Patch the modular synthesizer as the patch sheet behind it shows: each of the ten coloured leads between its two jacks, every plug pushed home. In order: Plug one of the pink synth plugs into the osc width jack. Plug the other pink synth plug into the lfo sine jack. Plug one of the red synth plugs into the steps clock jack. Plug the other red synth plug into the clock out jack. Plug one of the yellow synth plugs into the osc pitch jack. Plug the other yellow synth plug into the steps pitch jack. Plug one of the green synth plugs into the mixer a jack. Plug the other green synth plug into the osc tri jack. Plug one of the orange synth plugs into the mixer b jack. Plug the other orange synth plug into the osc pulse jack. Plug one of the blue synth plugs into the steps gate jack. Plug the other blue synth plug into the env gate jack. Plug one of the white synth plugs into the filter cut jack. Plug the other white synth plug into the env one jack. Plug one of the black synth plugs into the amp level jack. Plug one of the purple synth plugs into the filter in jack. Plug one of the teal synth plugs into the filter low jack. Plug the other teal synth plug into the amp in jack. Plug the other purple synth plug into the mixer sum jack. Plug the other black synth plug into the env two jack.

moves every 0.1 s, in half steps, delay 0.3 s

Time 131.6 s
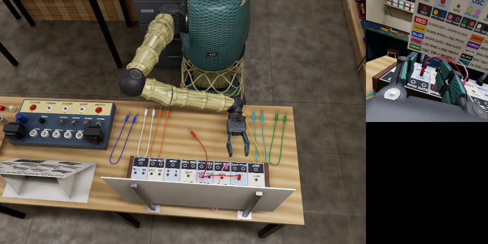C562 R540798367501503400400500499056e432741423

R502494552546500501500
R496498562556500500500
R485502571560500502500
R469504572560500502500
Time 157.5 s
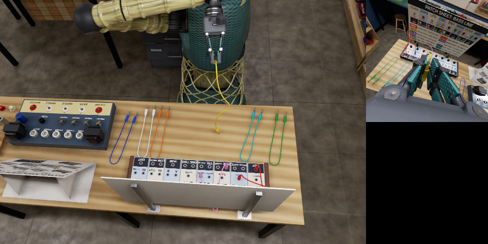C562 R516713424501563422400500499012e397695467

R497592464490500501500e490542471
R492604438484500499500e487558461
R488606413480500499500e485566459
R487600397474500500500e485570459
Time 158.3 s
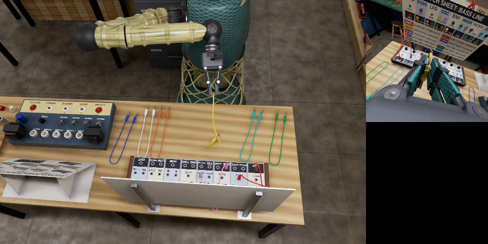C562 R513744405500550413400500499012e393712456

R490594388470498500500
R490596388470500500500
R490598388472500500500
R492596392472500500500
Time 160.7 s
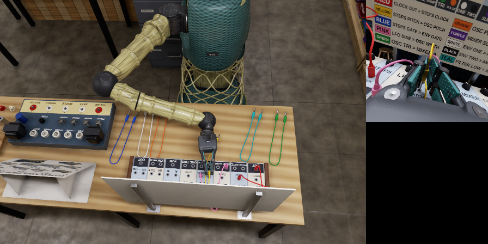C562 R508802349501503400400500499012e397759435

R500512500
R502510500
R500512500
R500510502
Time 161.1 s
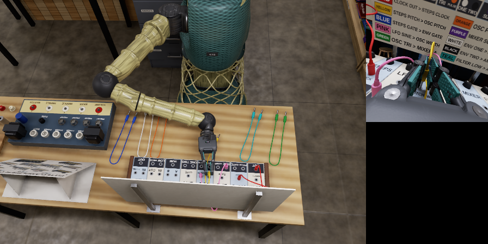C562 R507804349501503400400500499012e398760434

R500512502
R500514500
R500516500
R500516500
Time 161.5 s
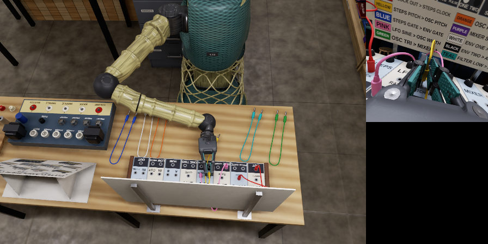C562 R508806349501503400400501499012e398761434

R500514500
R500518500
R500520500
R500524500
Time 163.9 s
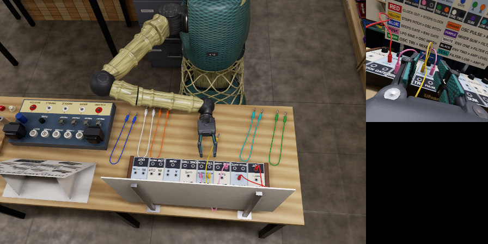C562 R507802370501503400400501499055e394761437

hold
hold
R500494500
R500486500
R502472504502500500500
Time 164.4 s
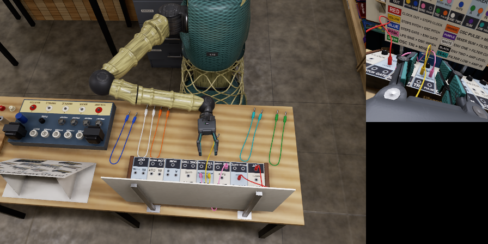C562 R507800370501503400400501499056e394759437

R503462508506500502500
R501466518516504501500
R502476530526508500500
R503490544540512499500
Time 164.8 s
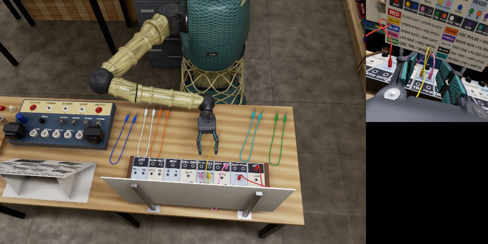C562 R507796370501504400400501499056e393757438

R506500554550514496500
R508504562556516496500
R512504561558516494500
R516502553558516492500
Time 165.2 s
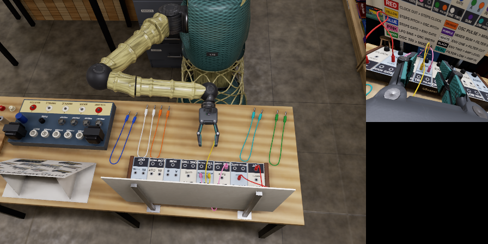C562 R508792378494527404400500506056e394750439

R517504543557516490500
R516504529557516490500
R517504517555516488504
R519502507555516486500e519524483
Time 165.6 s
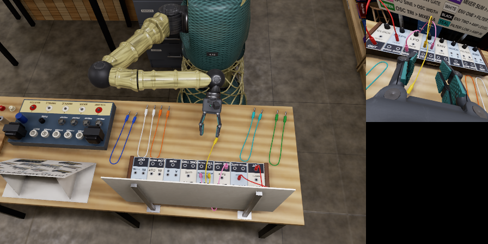C562 R510793390487564424402501518056e398745437

R516504503555516484505
R516514501555516482500
R516526501553516480500
R516546501545514483500
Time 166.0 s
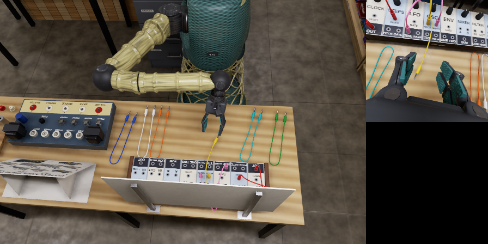C562 R514793394487590458404500529061e402747434

R512566499537512485500e501564490
R508580499523508490500e499568492
R504582500512504493500e498560496
R502570502e494542500
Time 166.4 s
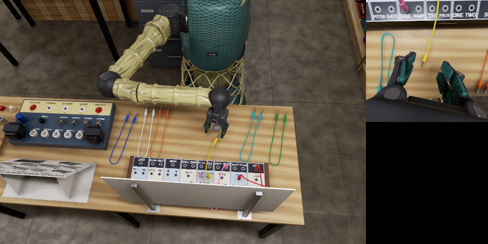C562 R517801394497600494408500540061e404756431

R500558502502500500500e496532500
R500534500
R500518500
R500504500
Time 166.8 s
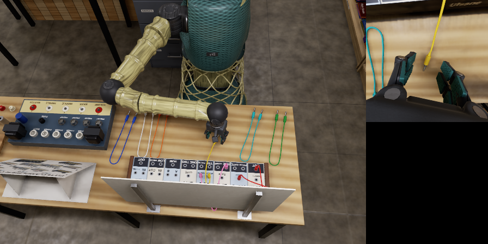C562 R518817394501600503409500542061e403768430

R500500500
hold
hold
R500500500500500500467
R498502496500502500500
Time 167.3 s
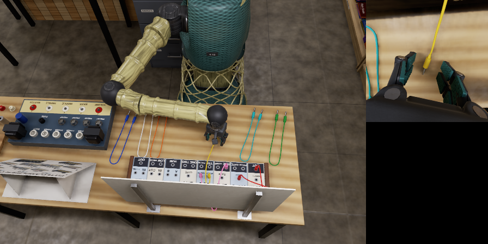C562 R518821394501600503409500542061e403771430

R495504492500504500500
R495506492
R495506492500504500500
R495506492
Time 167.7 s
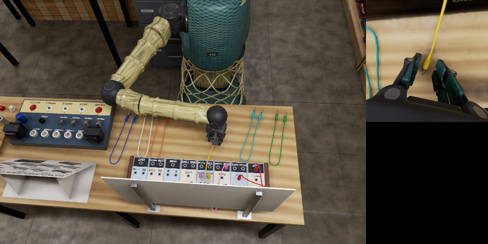C562 R517821394501600503410500543028e403771430

R495506492500504500500
R498506494
R498508494500504500500
R498510494
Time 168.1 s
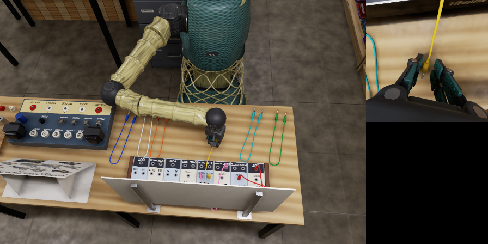C562 R516822392501600503411500545028e403771431

R498510496498502500500
R498510498
R500510498
R502510498
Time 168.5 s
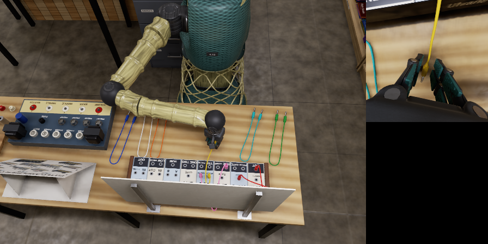C562 R516824391501600503412500547028e402772431

R502510500
R500510502
R500510502
R500510500
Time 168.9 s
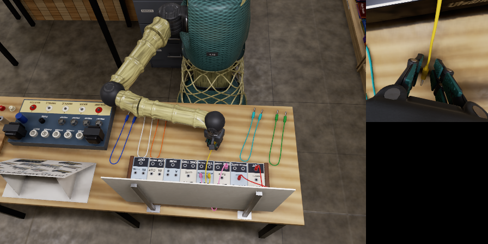C562 R516827390501600502412500548028e402773431

R500500500
hold
hold
hold
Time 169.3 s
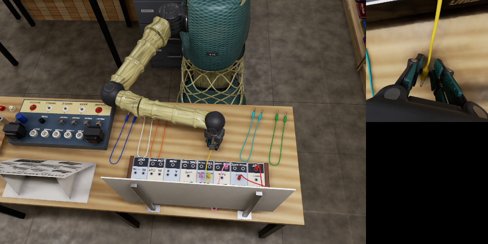C562 R515828390501600502412500548028e402773431

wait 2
R500500500502500500472
hold
R502500500
hold
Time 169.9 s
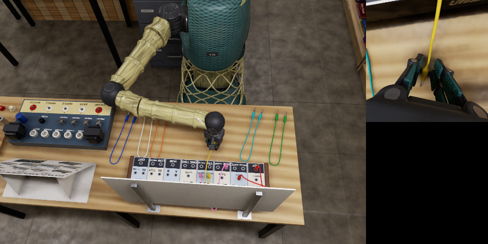C562 R515827390501600502412500548028e402773431

hold
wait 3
R500494500
R500482500498500498500
R500456502
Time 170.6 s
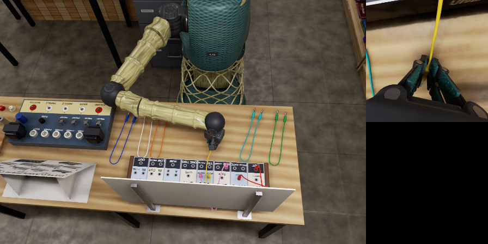C562 R515828390501600503412500548012e402773431

R500430502
R504402498498500502500e510450497
R512386493492498505500e524440492
R523386484483492511500e533426490
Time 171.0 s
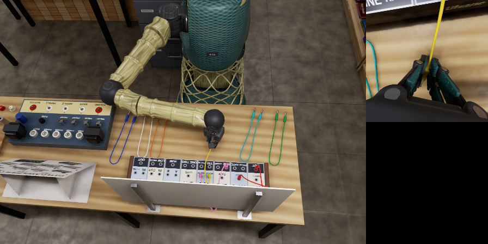C562 R515821390502600502412501548012e402771431

R532400474471488516500e549418486
R546428465459486519500e555426486
R553456458451484522500e559436486
R555482456449482520500e559452486
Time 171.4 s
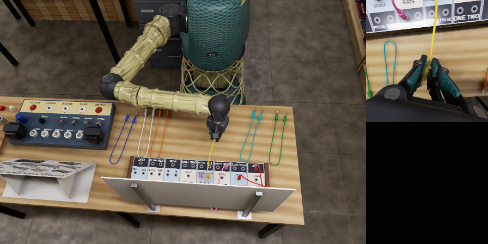C562 R518797388497600493410501544012e406757430

R557494456447482518500e553462488
R557498456445480516500e553472488
R557498456445480514500
R555498456445480512500
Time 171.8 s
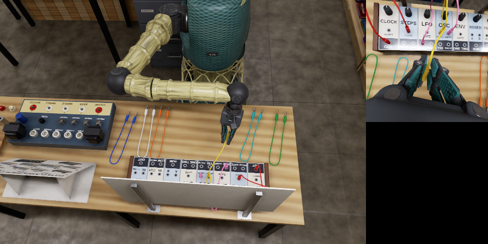C562 R530789378486590459406500533012e419744427

R551498456445480510500
R539498459444480508500
R525500460444480508500
R511502463446482506500
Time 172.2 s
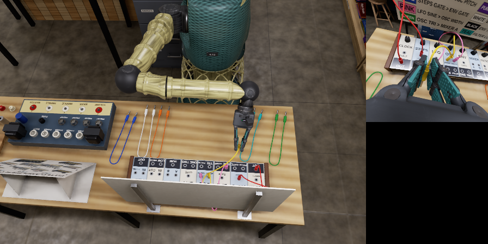C562 R541788369486564425402500519012e430738425

R504510468450482504500
R500528474462486501500
R499544482474490500500
R499552492486494501500
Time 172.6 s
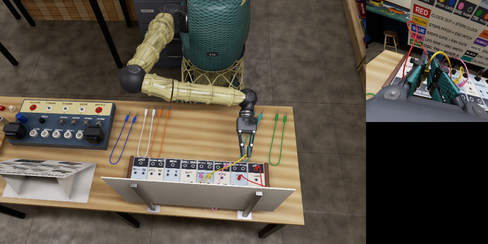C562 R546788360495529405400500506012e434737424

R500548498494498500500
R500532500
R500518500
R500508500
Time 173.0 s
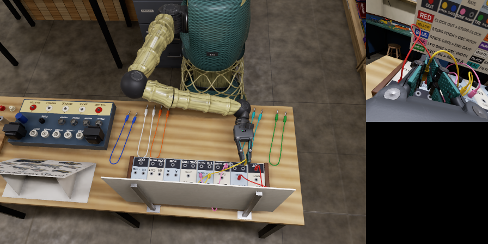C562 R546797357501513401400500499012e434743422

hold
hold
hold
R500500502
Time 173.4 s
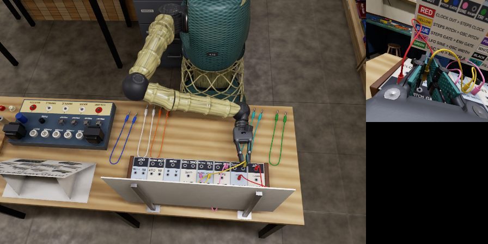C562 R546801357501513401400500499012e435746421

R498504502
R498508500
R500510500
R502512500
R500512500
R500510500
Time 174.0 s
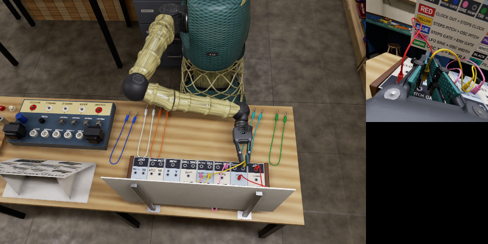C562 R546802357501513401400500499012e435747421

R500510500
R502510502
R500512500
R500512500
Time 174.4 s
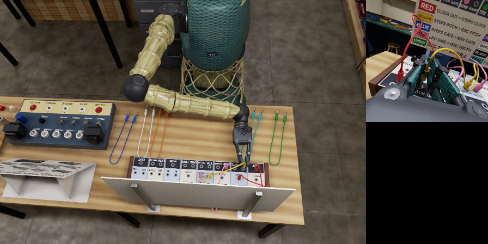C562 R546804357501513401400500499012e435749420

hold
hold
hold
R500506500
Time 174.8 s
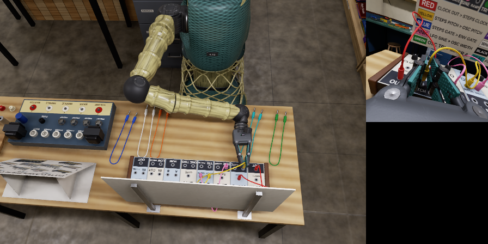C562 R546806357501513401400500499012e436750420

R500510500
R500514500
R500514500
R500514500
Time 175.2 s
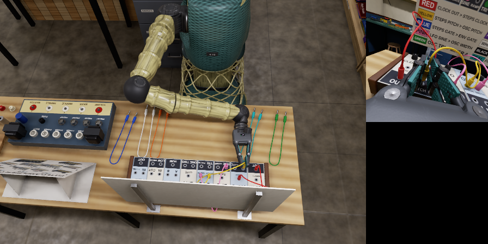C562 R546806357501513401400500499012e436750420

R500516500
R500522500
R500526498
R500528498
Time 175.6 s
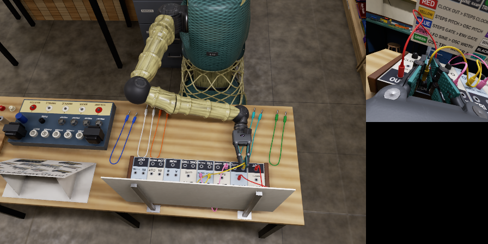C562 R546808357501512401400500499012e436751420

R500528500
R500522500
R500522500
hold
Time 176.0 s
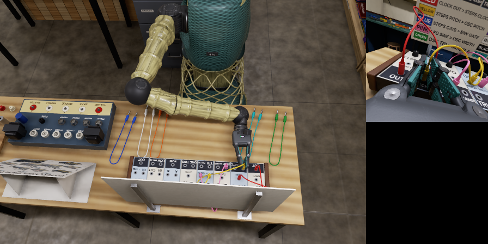C562 R546811357501512401400500499012e436753419

hold
R500512500504500500510
R500502500504500500508
R500490504
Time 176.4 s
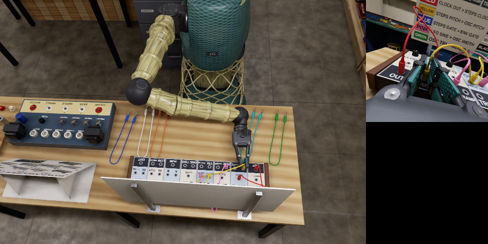C562 R546811357501511401400500499012e437754419

R499482516
R501488538
R500490556
R501482572
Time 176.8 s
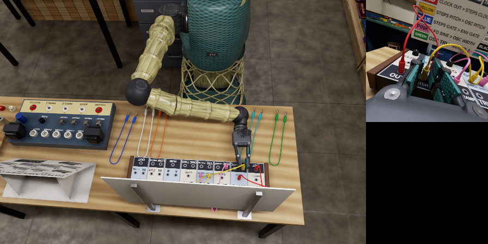C562 R546810358501513401400500499020e436753419

R499472576500500500509
R500464560e504468506
R501458538500500500534e500470506
R501466520e496482504
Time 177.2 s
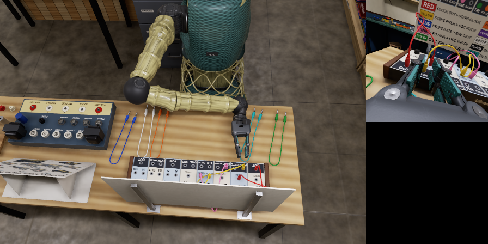C562 R546807371501513401400501499020e435752420

R498480506e502488504
R500492500e502492502
Re500500500
hold
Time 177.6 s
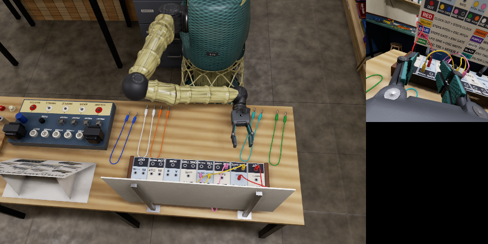C562 R546800378501513401400501499055e435746421

hold
R500494500
R500484502
R500472506502500502500
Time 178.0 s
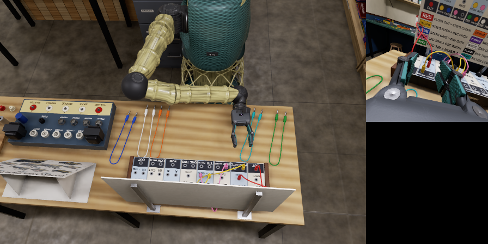C562 R546799378501513401400501499055e435746421

R501464516508500501500
R505470540520500501500
R511484565534502500500
R525496590548500501500
